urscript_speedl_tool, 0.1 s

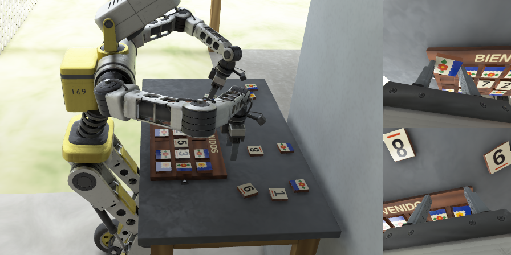R 168 845 1156, -2 100 0, 10 0 -99, 70. L 113 843 1531, -34 94 7, -21 0 -98, 50. Base. Camera 1740, 2 55 84, 100 -4 0

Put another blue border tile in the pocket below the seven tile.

speedl(in_tool([0.239, 0.135, 0.006, 0.01, 0.26, -0.01]), a=5) # right
rq_move(93) # right
speedl(in_tool([-0.131, 0.228, 0.052, 0.48, -0.04, 1.31]), a=5) # left
rq_move(160) # left
set_base([0.000, 0.000, 0.00])
